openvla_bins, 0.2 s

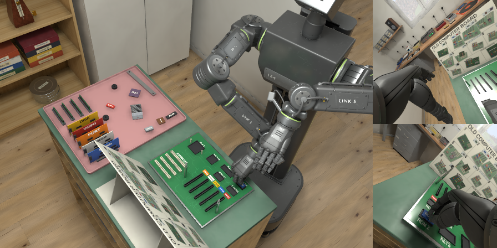R 199 206 1338, -4 63 78, -79 46 -41, 0, tips 13 36 102, 19 43 104, 5 43 103, -8 34 55, -18 33 50. L 227 90 1061, -4 62 78, 61 -60 52, 81, tips 13 10 103, 18 -89 104, 3 -90 105, -11 -90 102, -24 -88 86. Base. Camera 1202, 4 -63 -78

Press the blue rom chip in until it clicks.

128 130 130 128 128 128 4 126 113 135 129 136 132 129 137 132 128 129 130 128 128 130 128 128 128 128 128 128 255 128 128 128 128 128 128 128 128 128 128 128 128 128 128 128 128 128 128
